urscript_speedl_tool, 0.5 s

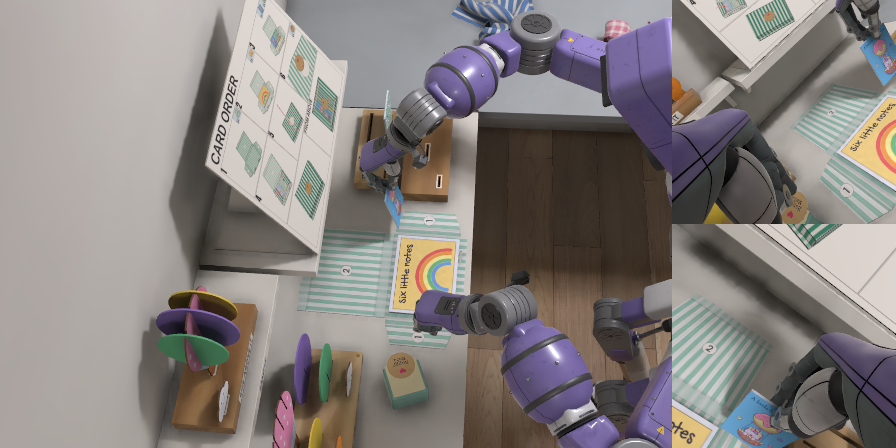R -26 1455 1008, 19 98 -2, -97 19 13, 0, tips 15 41 125, 23 55 125, 6 54 126, -10 42 56. L 50 1424 684, -8 100 4, 89 9 -45, 0, tips 21 -44 80, 18 -48 124, 6 -43 74, -10 -40 66. Base. Camera 1596, -7 84 53, 100 9 0

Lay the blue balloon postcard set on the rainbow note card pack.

speedl(in_tool([0.205, -0.085, 0.057, 0.50, 0.01, 0.03]), a=5) # right
rq_move(254) # right
set_thumb([0.000, 0.000, 0.000]) # right
set_index([0.000, 0.000, 0.000]) # right
set_middle([0.000, 0.000, 0.000]) # right
set_ring([0.000, 0.000, 0.000]) # right
speedl(in_tool([0.000, 0.000, 0.000, 0.00, 0.00, 0.00]), a=5) # left
rq_move(255) # left
set_thumb([0.000, 0.000, 0.000]) # left
set_index([0.000, 0.000, 0.000]) # left
set_middle([0.000, 0.000, 0.000]) # left
set_ring([0.000, 0.000, 0.000]) # left
set_base([0.000, 0.000, 0.000])
